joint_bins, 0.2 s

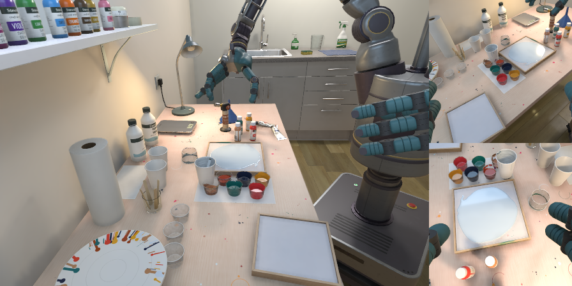R joints 54 19 -5 116 59 45 -48, 533 -561 230, 62 35 -70, 48 -88 -1, 155, tips 0 -97 232, 37 86 235, 0 86 235, -37 164 207. L joints 11 39 -4 98 56 64 -55, 716 52 337, 11 -91 -41, -99 -5 -16, 202, tips 0 120 232, 37 -117 234, 0 -117 234, -37 -117 234. Torso joints 79. Camera 1355 162 571, -62 -63 -46, -70 71 -4

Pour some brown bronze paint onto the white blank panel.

102 129 129 128 117 96 163 172 128 132 127 128 122 128 128 122 128 128 128 128 129 127 128 128 129 128 128 255 128 128 128 128 128 128 128 128 128 128 128 128 128
